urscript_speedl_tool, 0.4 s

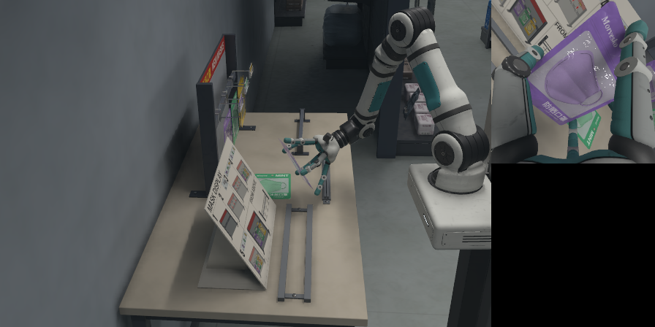R 129 911 1632, -87 42 -28, -19 23 95, 139, tips 0 -80 147, 105 -34 136, 45 62 147, -45 62 147, -105 -34 136. Base. Camera 1057, -2 48 88, 100 5 0

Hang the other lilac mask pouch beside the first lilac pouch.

speedl(in_tool([0.088, 0.210, 0.020, -0.45, 0.52, -0.03]), a=5)
rq_move(36)
set_thumb([0.000, 0.000, 0.000])
set_index([0.000, 0.000, 0.000])
set_middle([0.000, 0.000, 0.000])
set_ring([0.000, 0.000, 0.000])
set_little([0.000, 0.000, 0.000])
set_base([0.000, 0.000, 0.000])
